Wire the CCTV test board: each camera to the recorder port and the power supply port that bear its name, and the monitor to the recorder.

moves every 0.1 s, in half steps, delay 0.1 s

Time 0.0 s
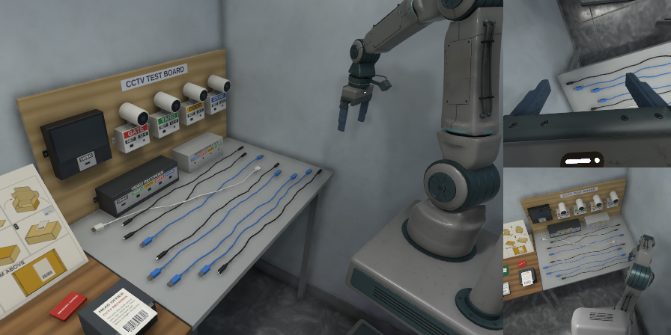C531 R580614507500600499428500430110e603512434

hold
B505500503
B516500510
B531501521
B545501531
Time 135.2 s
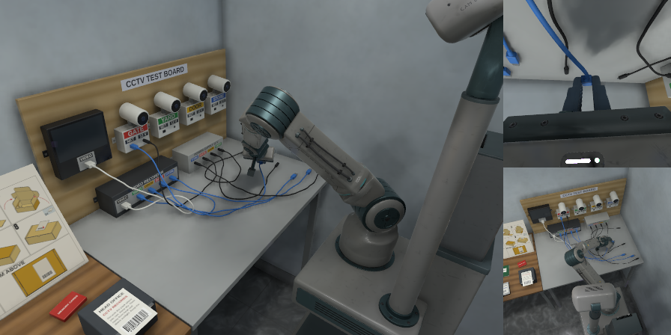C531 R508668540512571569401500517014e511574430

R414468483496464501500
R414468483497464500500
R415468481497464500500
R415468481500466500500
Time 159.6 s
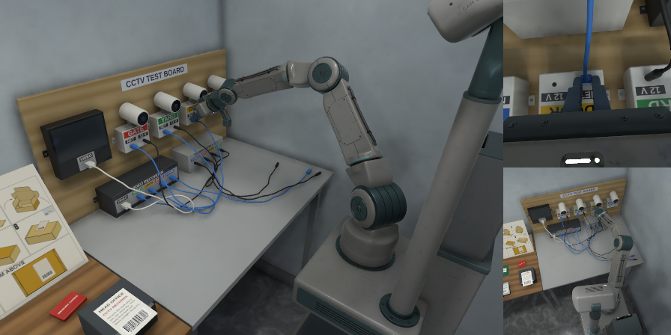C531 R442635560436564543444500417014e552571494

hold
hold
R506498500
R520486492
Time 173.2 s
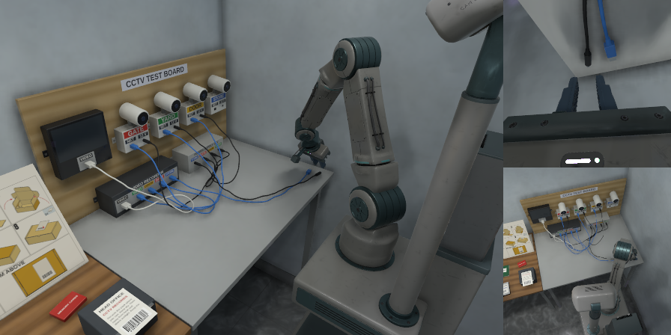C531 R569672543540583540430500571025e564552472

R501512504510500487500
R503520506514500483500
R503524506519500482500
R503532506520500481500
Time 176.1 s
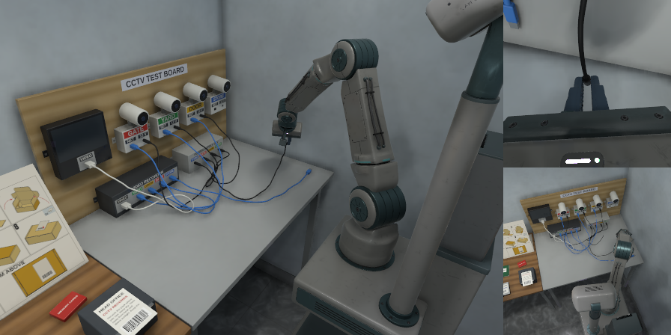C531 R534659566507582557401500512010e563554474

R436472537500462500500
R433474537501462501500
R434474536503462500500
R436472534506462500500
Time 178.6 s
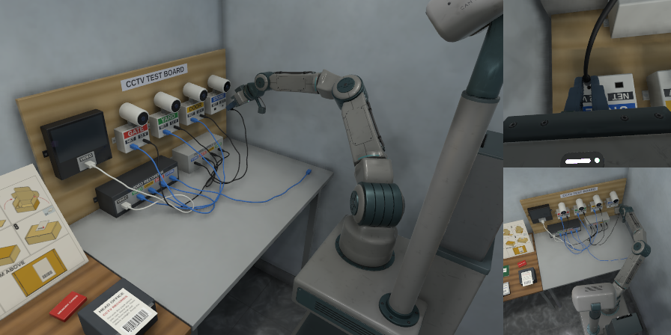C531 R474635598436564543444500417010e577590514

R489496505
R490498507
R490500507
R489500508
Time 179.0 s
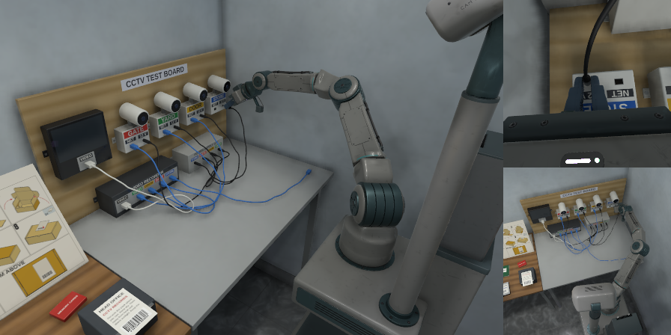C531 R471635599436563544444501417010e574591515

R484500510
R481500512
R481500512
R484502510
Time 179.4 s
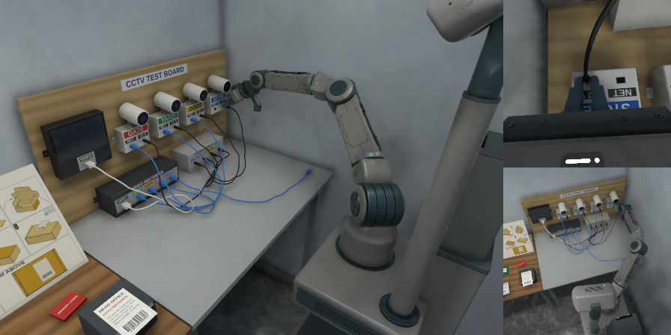C531 R469634601437564543444500417010e570593516

hold
R489502508
R487502507
hold
R494500503501500501500
R500500500500500500514
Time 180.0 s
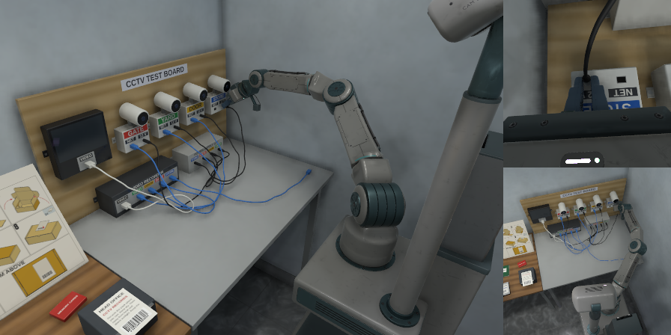C531 R469634601437564543444501417010e570593515

R501500499
R503500500
hold
R506498500
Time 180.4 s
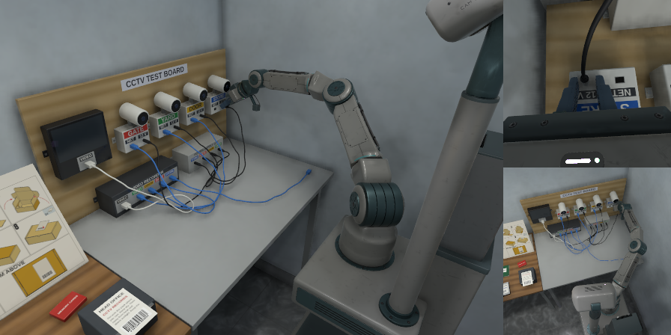C531 R469634601437564543444500417024e570593515

R520488489
R536476477501504499500
R552474461497512494500
R558486450490522490500
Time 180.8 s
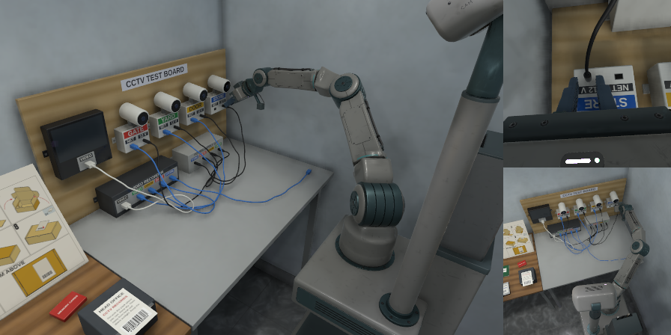C531 R475631598438565545442501418024e575588513

R562500449488528487500e512422441
R560510450488530487500e503430439
R563518456487532490500e494438439
R564520454489534491500e491444439
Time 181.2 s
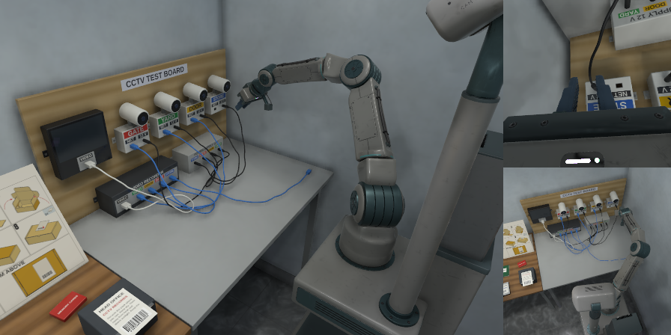C531 R490633586457574551424500435024e578568497

R566524456489534491500
R567528457490536493503
R569532459490536496500
R569532459490534496500
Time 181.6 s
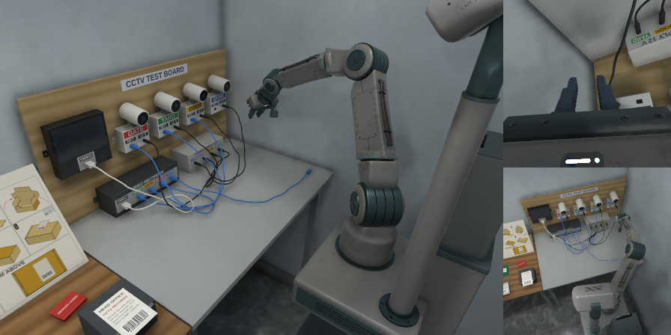C531 R503638578473579555411501454027e576560487

R571534459492536497500
R571538459492536497500
R571538459493536498500e495482469
R574540459494536500500e496486470
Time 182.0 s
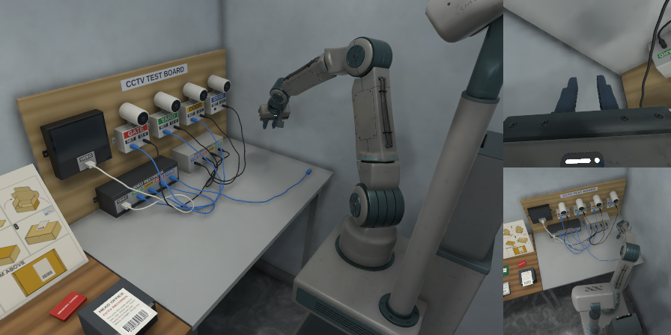C531 R519645569489583555402500480027e573554477

R574540459496536499500e493486473
R573540457496536499500e492490477
R576540460497538500500e492492480
R576542460500538500500e493494484
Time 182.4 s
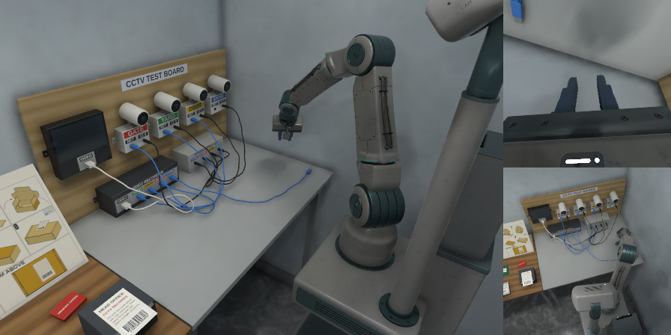C531 R535654560504584554400500507027e572551471

R571542459500536500500
R570544460500536500500
R566544464501536499500
R557542467503532497500
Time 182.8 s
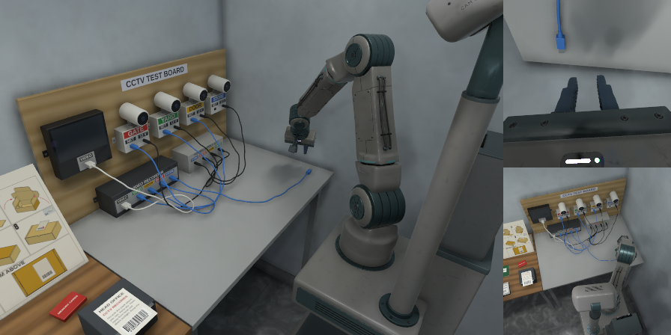C531 R553665550520584551407500537027e569550469

R541540477503522497500
R524534485503514500500
R510520493
R503506497500502500500
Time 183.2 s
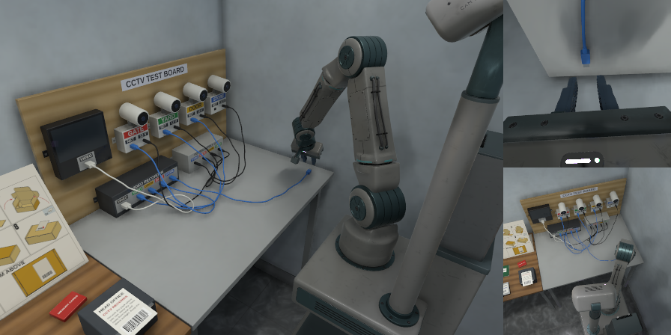C531 R559672547527583550412499548027e567552472

hold
hold
R501506501506500494500
R503514503511500492500
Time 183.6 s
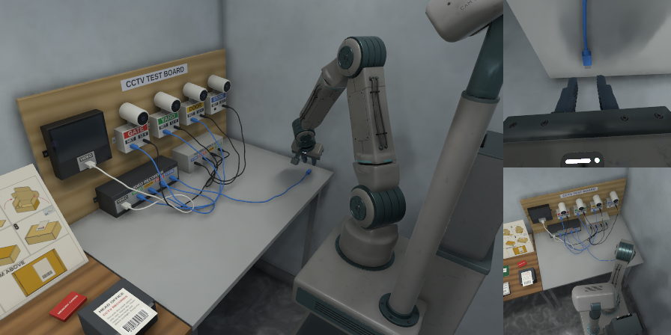C531 R559672547527582550412500548027e567552472

R501522504517500489500
R503526506523502486500
R501532507524502488500
R501536507521500488500
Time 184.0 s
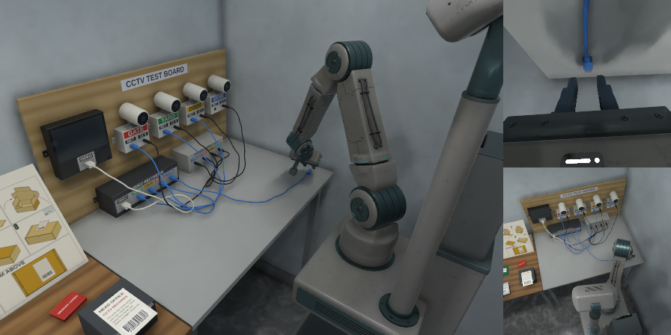C531 R560678548535570562413500549027e558557478

R501534504514500492500
R499528501
R500516500
R500506500
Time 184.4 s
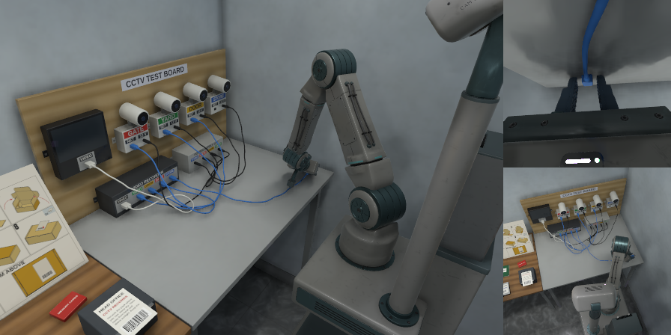C531 R560683549538564567413500549027e553562484

R500506500500500500473
hold
hold
hold
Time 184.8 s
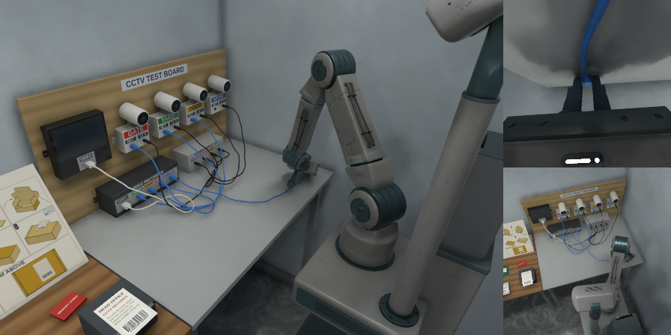C531 R560683548538563568413500549014e553563484

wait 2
R499486501496498501500
R493462501494496503500
R480438502490490504500
R462430504484482507500
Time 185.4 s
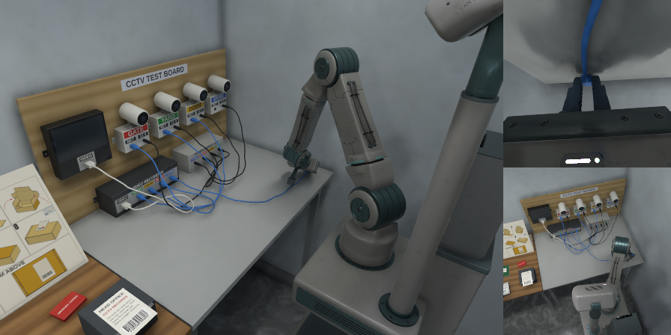C531 R558678549535566566412500547014e557557477

R446434508483474508500
R438442510483470508500
R435448513483468505500
R432450513484468504500
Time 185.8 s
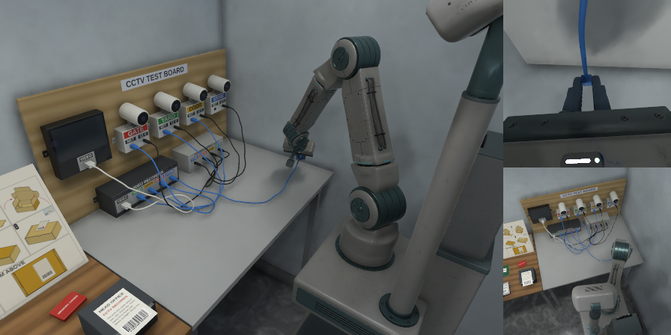C531 R547664550519576562404501529014e564550466

R428452514489466503500
R426456516490464501500
R428460517493464501500
R428460520494464500500
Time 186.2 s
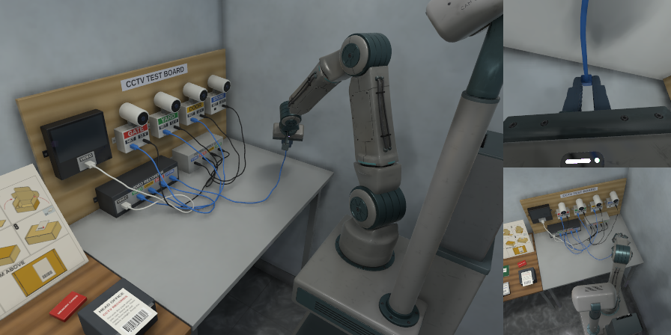C531 R533655553504581558400501507014e567549464

R426462521497464500500
R425464523499464501500
R426466524501462501500
R427468526504462501500e515514536
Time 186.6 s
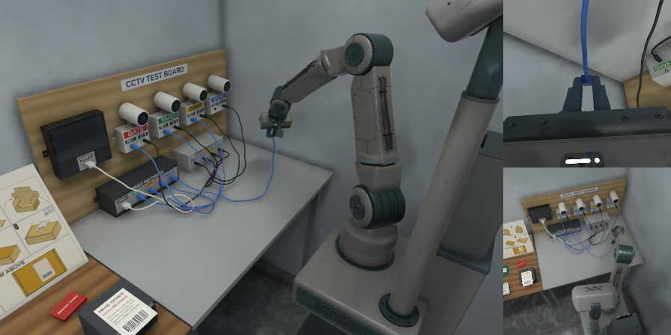C531 R514646558487583555403500477014e569550469

R430472528507464502500
R432474530507466502500
R430476531507466504500
R433480537510466507500
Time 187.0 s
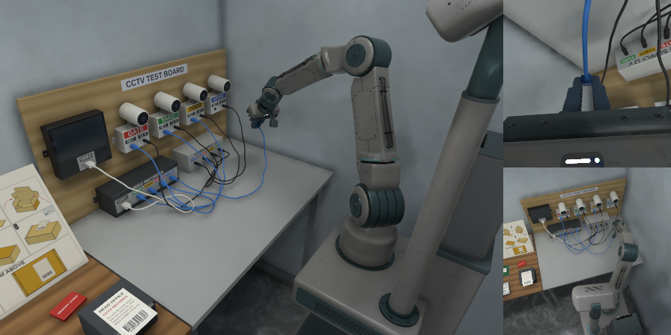C531 R501640563473581553411501454014e571553476

R436484540511466509500
R436486540513466510500
R436490546514468512500
R438494551512470513500
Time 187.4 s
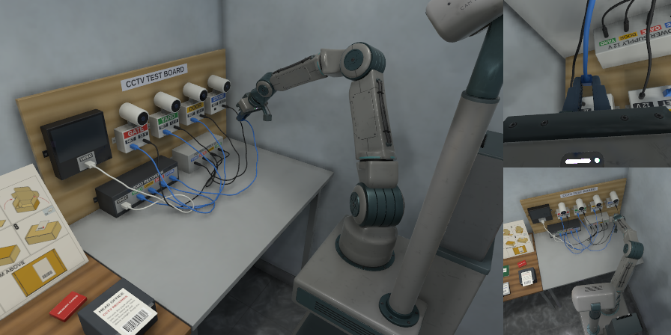C531 R486636571455575549426500433014e574560488

R437500555510472513500
R441502554510476513500
R453504543508486509500
R466502528504494504500e487542532
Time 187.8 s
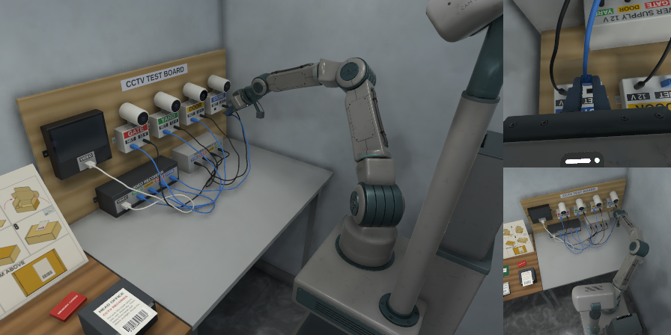C531 R472636583439566544441500419014e575576504

R480500511
hold
R500500500501500501500
hold
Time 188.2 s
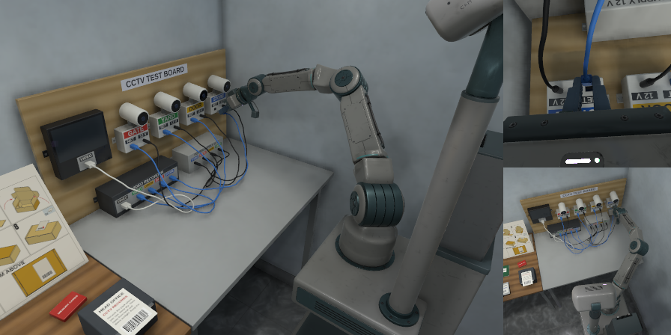C531 R468636587436564543444500417014e573581509

hold
hold
R497494500
R493490501
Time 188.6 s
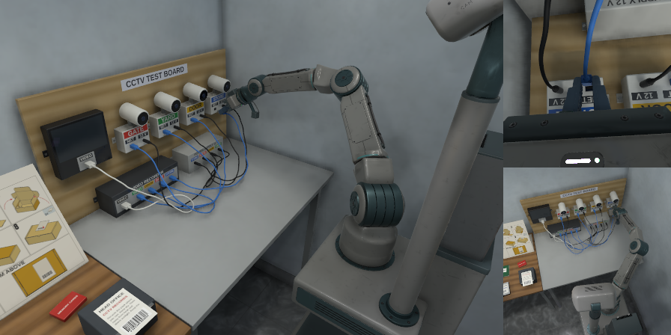C531 R468636587436563544444500417014e574581509

R490492504
R490494507
R490498507
R489498505
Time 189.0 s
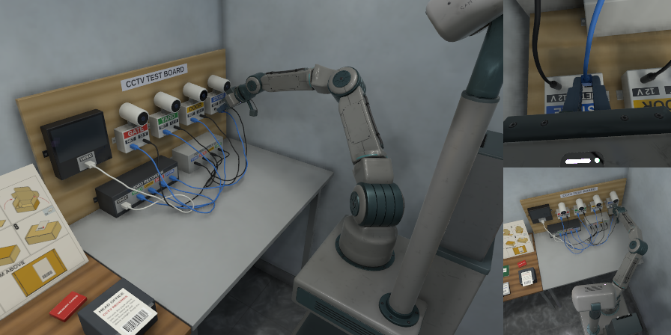C531 R466635588436563543444500417014e572582509

R487500507
R487500510
R484500510
R483500511
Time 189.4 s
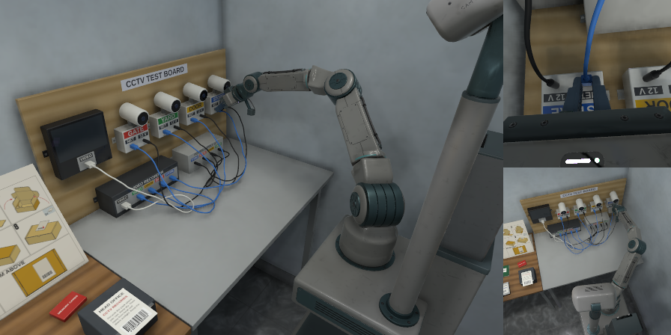C531 R463635590436564543444500417014e569585510

R481500512
R479500515
hold
hold
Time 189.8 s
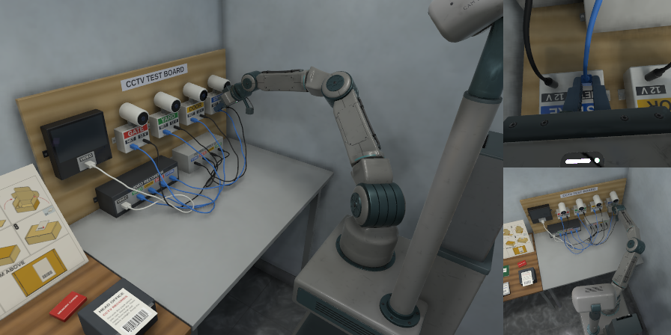C531 R462634590437565542444500417014e567586511

R494500506501500501500
R500500500500500500514
R501500499
R503500500
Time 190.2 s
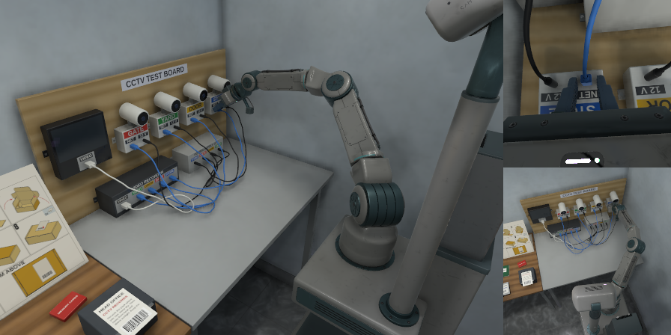C531 R462635590437565542445500417028e567586511

hold
R504498499
R516488490
R532476478
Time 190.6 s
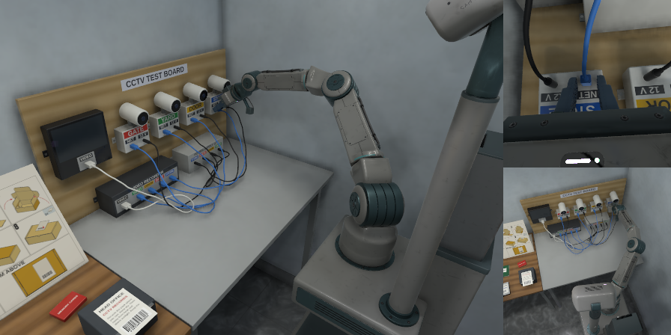C531 R463634589437565542445500417028e569584510

R540466458
R538460441499500499507
R531458426
R526458417499500499513
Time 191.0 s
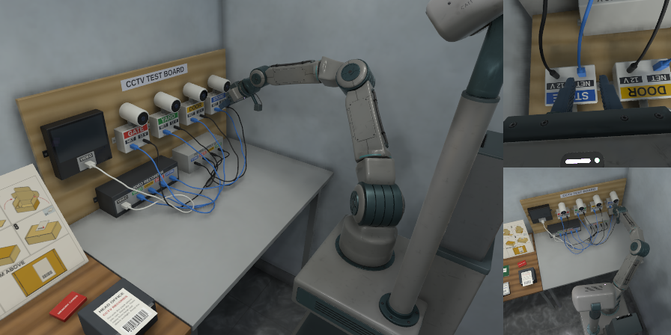C531 R471627580437565542444500417035e576575504

R527460416e536440437
R528460414499500499512
R530460416
R527458416
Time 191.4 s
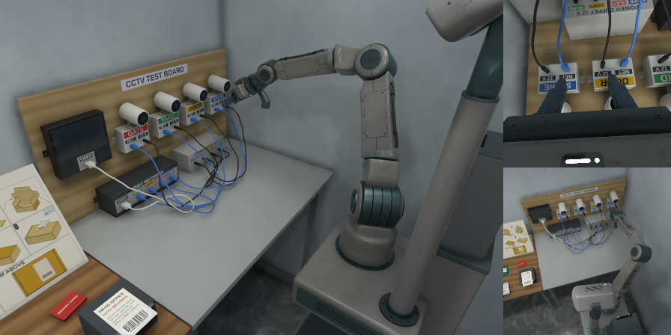C531 R477618561438566542444500417060e584561490

R525460423499500499500
R524466433
R518474449499498499500
R515482466
